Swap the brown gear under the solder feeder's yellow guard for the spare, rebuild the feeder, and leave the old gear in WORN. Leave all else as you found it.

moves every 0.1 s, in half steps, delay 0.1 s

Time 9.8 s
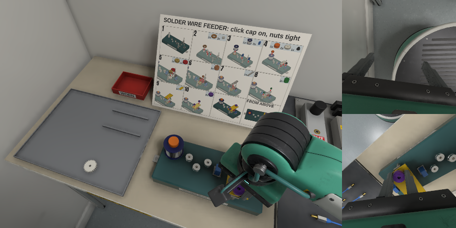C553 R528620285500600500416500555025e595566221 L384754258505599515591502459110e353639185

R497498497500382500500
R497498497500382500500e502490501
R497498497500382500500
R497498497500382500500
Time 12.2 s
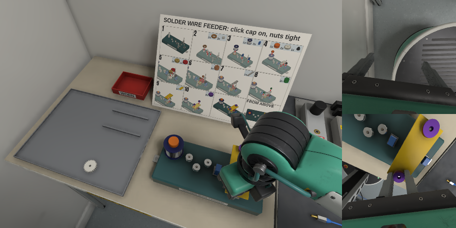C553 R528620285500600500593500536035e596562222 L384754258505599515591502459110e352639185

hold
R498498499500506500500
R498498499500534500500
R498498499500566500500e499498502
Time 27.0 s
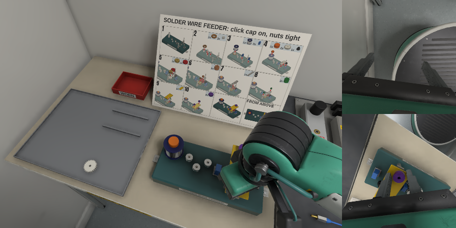C553 R528619285500600500401500486034e595565221 L384754258505599515591502459110e352639185

R496498498500616500500e498500504
R496498498500616500500
R498498499500614500500
R499498497500616500500
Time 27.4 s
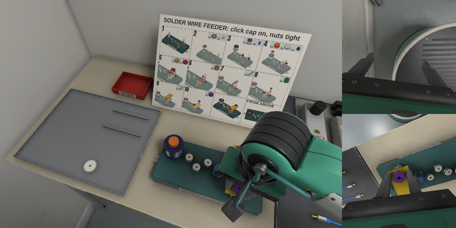C553 R528619285500600500418500558034e595565221 L384754258505599515591502459110e352639185

R499498497500616500500e501498498
R498498499500614500500
R498498499500590500500
R496500498500562500466
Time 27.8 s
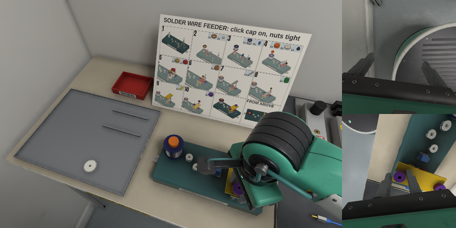C553 R528619285500600500499500600034e595566221 L384754258505599515591502459110e353639185

R497498497498532499500
R497498497
hold
R497498497500494500500
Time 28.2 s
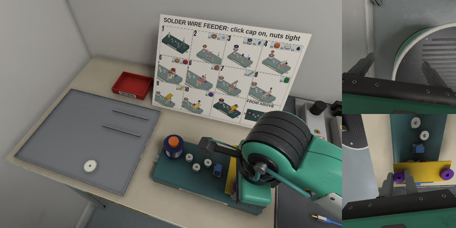C553 R528619285500600500520500598025e595566221 L384754258505599515591502459110e353639185

R497498497500466500500
R497498497500432500500
R497498497500404500500
R497498497500390500500
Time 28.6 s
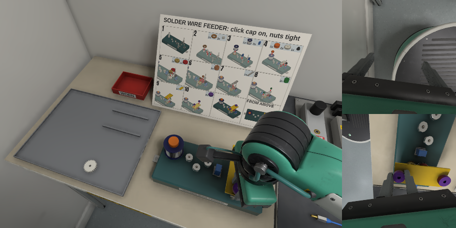C553 R528619285500600500486500599025e595566221 L384754258505599515591502459110e353639185

R497498497500384500500e502490501
R497498497500382500500
R497498497500380500500
R497498497500382500500
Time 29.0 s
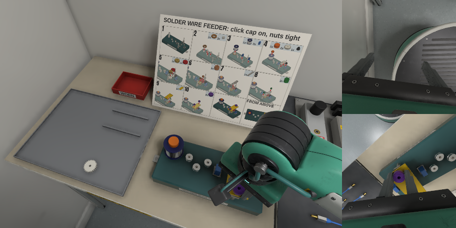C553 R528619285500600500423500564025e595565221 L384754258505599515591502459110e353639185

R497498497500382500500
R497498497500382500500e503492499
R497498497500382500500
R497498497500382500500
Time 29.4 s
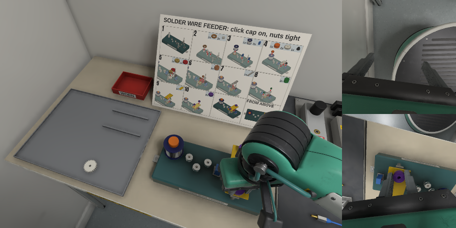C553 R528619285500600500404500472025e595564222 L384754258505599515591502459110e352639185

R497498497500382500500
R497498497500382500500
R497498497500382500500e499494502
R497498497500382500500
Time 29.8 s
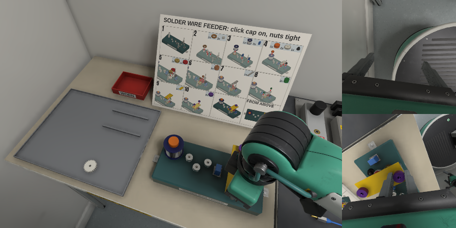C553 R528619285500600500450500414025e595564222 L384754258505599515591502459110e352639185

R497498497500382500500
R497498497500380500500
R497498497500382500500e499494502
R497498497500382500500
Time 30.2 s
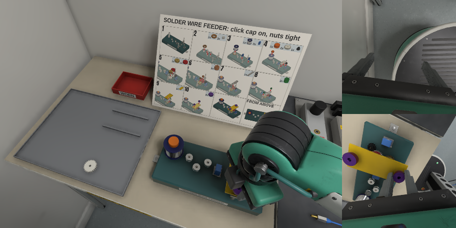C553 R528619285500600500543500410025e596563222 L384754258505599515591502459110e352639185

R497498497500382500500
R497498497500380500500
R497498497500380500500e498492504
R497498497500386500500
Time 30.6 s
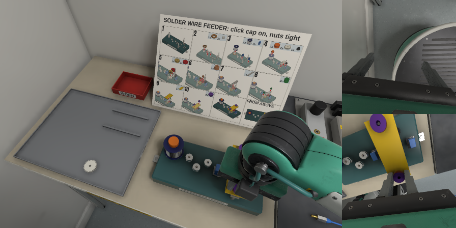C553 R528619285500600500597500475025e596562222 L384754258505599515591502459110e353639185

R497498497500408500500
R497498497500434500500
R497498497500464500500
hold
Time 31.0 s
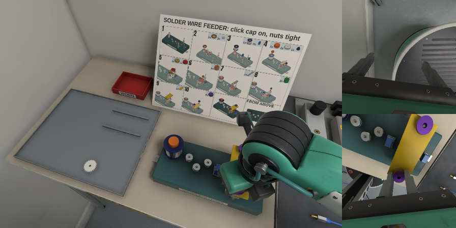C553 R528619285500600500595500530025e596562222 L384754258505599515591502459110e353639185

hold
R497498497500498500510
R497498497500498500509
hold
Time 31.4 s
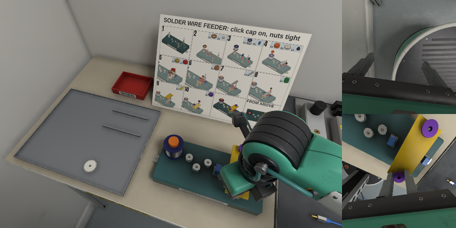C553 R528619285500600500594500535035e596562222 L384754258505599515591502459110e353639185

hold
R498498499500506500500
R498498499500534500500
R499498497500566500500
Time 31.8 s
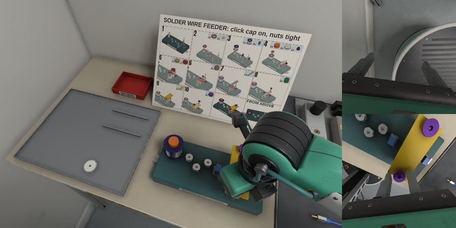C553 R528619285500600500595500531034e596562222 L384754258505599515591502459110e353639185

R499498497500592500500
R498498499500608500500e498496504
R498498499500614500500
R498498499500616500500
